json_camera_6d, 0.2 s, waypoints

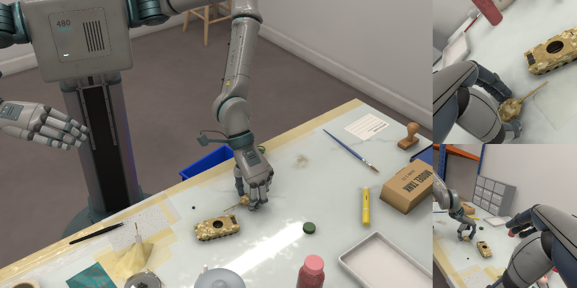R -310 -20 925, 55 47 69, 80 -6 -59, 93, tips 15 -10 122, 21 103 119, 4 105 123, -13 105 119, -28 101 98. L 77 134 1101, -2 77 63, -54 -54 64, 38, tips 15 -21 122, 24 -74 123, 7 -75 123, -8 -31 78, -18 -32 70. Camera 1565, -1 -78 -63
{"right": {"position": [-0.310, -0.020, 0.925], "rotation": [0.236, -0.881, 0.410, 0.804, -0.061, -0.592], "gripper": 0.093, "thumb": [0.015, -0.010, 0.122], "index": [0.021, 0.103, 0.119], "middle": [0.004, 0.105, 0.123], "ring": [-0.013, 0.105, 0.119], "little": [-0.028, 0.101, 0.098]}, "left": {"position": [0.077, 0.134, 1.101], "rotation": [-0.838, 0.333, -0.432, -0.545, -0.539, 0.642], "gripper": 0.038, "thumb": [0.015, -0.021, 0.122], "index": [0.024, -0.074, 0.123], "middle": [0.007, -0.075, 0.123], "ring": [-0.008, -0.031, 0.078], "little": [-0.018, -0.032, 0.070]}}

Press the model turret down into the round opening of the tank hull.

{"right": {"position": [-0.309, -0.019, 0.924], "rotation": [0.236, -0.881, 0.410, 0.804, -0.060, -0.592], "gripper": 0.093, "thumb": [0.015, -0.010, 0.122], "index": [0.021, 0.103, 0.119], "middle": [0.004, 0.105, 0.123], "ring": [-0.013, 0.105, 0.119], "little": [-0.028, 0.101, 0.098]}, "left": {"position": [0.077, 0.135, 1.104], "rotation": [-0.837, 0.334, -0.434, -0.547, -0.543, 0.637], "gripper": 0.030, "thumb": [0.015, -0.026, 0.122], "index": [0.024, -0.069, 0.123], "middle": [0.007, -0.070, 0.123], "ring": [-0.009, -0.032, 0.077], "little": [-0.018, -0.032, 0.070]}}
